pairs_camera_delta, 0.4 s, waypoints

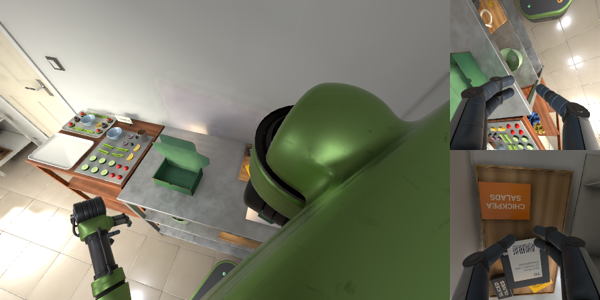R 412 42 1029, 10 69 72, -13 73 -67, 28, tips 0 -24 146, 12 21 147, -12 21 147. L -432 324 763, 18 38 91, -72 68 -14, 34, tips 0 26 145, 12 -25 147, -12 -25 147. Base. Head -50 52. Camera 1835, 0 -61 -79

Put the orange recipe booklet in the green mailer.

R: position x=+18 y=+2 z=+10 rotation rx=+2.4 ry=+1.2 rz=+2.3 grip=+83 thumb thumb_x=+0 thumb_y=-44 thumb_z=-1 index index_x=+0 index_y=+46 index_z=-1 middle middle_x=+0 middle_y=+46 middle_z=-1 | L: position x=+0 y=+0 z=+0 grip=+1 thumb thumb_x=+0 thumb_y=+0 thumb_z=+0 index index_x=+0 index_y=+0 index_z=+0 middle middle_x=+0 middle_y=+0 middle_z=+0 | base forward=+0 left=+0 turn_left=+0.0
